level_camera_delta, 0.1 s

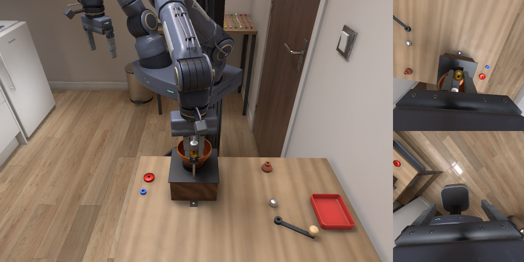R -341 372 971, 0 100 0, -79 0 61, 110. L -6 487 547, 0 100 0, -99 0 -10, 23. Base. Camera 1500, 0 61 80, 100 0 0

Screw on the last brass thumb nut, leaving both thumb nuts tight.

R500500500 L500511500500500500491 B500500500
